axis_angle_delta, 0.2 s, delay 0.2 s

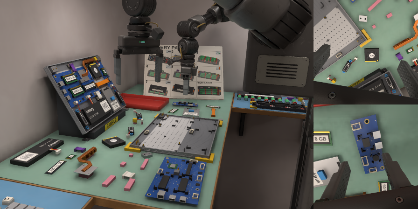R 415 -406 895, -1 0 -100, 15 -99 0, 53. L 424 173 1053, 0 0 -100, 73 69 0, 110. Base. Camera 95 987 1222, 30 -91 -27, -95 -32 3

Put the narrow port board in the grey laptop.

right position: 0.6 -1.0 -2.3; rotation: -0.16 -0.99 -0.04 0.3
left position: 0.0 0.0 0.0
base: 0.0 0.0 0.0
